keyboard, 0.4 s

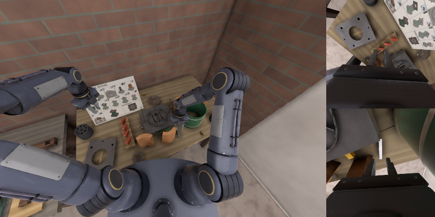R 118 726 364, 4 97 -25, 99 0 15, 32. L -372 487 356, -1 100 0, 34 0 94, 19. Base. Camera 1592, 0 80 60, 100 0 0

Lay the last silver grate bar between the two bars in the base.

R> f24 e3
